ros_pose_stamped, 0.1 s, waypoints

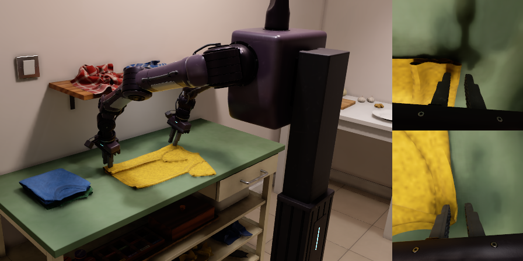R 674 -191 814, 24 17 -96, 97 -3 23, 22. L 678 179 814, 23 -17 -96, 97 1 24, 21. Base. Camera -581 1054 1492, 63 -70 -33, -74 -68 4
right_pose: {position: {x: 0.6743, y: -0.1907, z: 0.8143}, orientation: {x: 0.702, y: 0.697, z: 0.144, w: 0.024}}
right_gripper: {position: 0.0221}
left_pose: {position: {x: 0.6778, y: 0.1789, z: 0.8138}, orientation: {x: 0.703, y: 0.696, z: 0.023, w: 0.145}}
left_gripper: {position: 0.0214}
base: {forward: 0.0000, left: 0.0000, turn_left: 0.000}

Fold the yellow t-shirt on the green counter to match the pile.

right_pose: {position: {x: 0.6602, y: -0.1901, z: 0.8393}, orientation: {x: 0.701, y: 0.698, z: 0.146, w: 0.025}}
left_pose: {position: {x: 0.6637, y: 0.1795, z: 0.8388}, orientation: {x: 0.703, y: 0.696, z: 0.021, w: 0.142}}
base: {forward: -0.0006, left: -0.0001, turn_left: 0.000}
